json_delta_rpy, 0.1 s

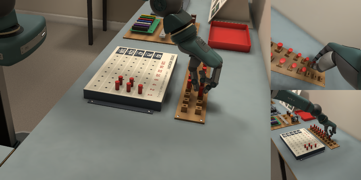R 712 -212 45, 0 0 -100, 94 -33 0, 0, tips 15 35 124, 16 57 125, 7 44 73. Camera 631 -936 447, -11 86 -51, 99 15 4

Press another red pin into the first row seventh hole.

{"arm": {"position": {"x": -0.9, "y": -0.4, "z": 7.8}, "index": {"index_x": 0.1, "index_y": -1.5, "index_z": 0.8}, "middle": {"middle_x": 0.0, "middle_y": 0.1, "middle_z": -1.7}}}
